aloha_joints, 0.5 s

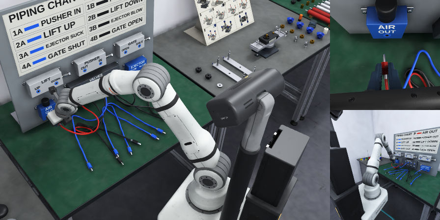R joints -13 31 95 -24 28 43, 712 111 82, 49 -8 -87, -18 -98 0, 11. Torso joints 350. Base. Camera -219 809 1222, 37 -62 -69, -83 -55 4
[-0.235, 0.537, 1.666, -0.423, 0.493, 0.742, 0.10, 0.350, 0.000, 0.000, 0.000]

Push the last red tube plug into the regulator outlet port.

[-0.231, 0.593, 1.591, -0.467, 0.539, 0.847, 0.00, 0.350, 0.000, 0.000, 0.000]
